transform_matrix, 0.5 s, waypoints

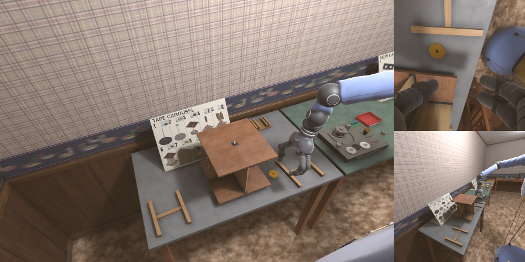R 627 -91 148, -12 33 -94, -96 -26 3, 66, tips 0 -46 174, 15 43 173, -15 42 173. Base. Camera 30 354 1017, 73 -6 -68, -16 -98 -8
matrix: 0.237 -0.965 -0.116 0.627 -0.907 -0.262 0.329 -0.091 -0.348 0.027 -0.937 0.148; gripper: 0.066; thumb: 0.000 -0.046 0.174; index: 0.015 0.043 0.173; middle: -0.015 0.042 0.173
base: 0.000 0.000 0.000

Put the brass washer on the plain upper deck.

matrix: 0.101 -0.995 -0.011 0.666 -0.995 -0.101 0.026 -0.100 -0.027 0.009 -1.000 0.101; gripper: 0.056; thumb: 0.000 -0.041 0.165; index: 0.015 0.038 0.165; middle: -0.015 0.037 0.165
